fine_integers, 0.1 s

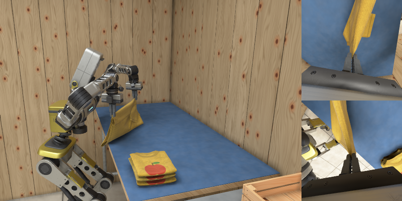R 284 -140 189, 0 0 -100, 98 -19 0, 4. L 359 249 190, 4 21 -98, -98 18 0, 4. Base. Camera 587 -1436 611, -7 97 -25, 100 7 1
28415,-13961,18851,24202,20008,-59,392,35895,24936,18952,-18999,22859,2040,410,0,0,0

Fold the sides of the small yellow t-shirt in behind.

28548,-14031,18805,24168,20074,3,521,35963,24963,18952,-19004,22852,2045,528,-1,2,4
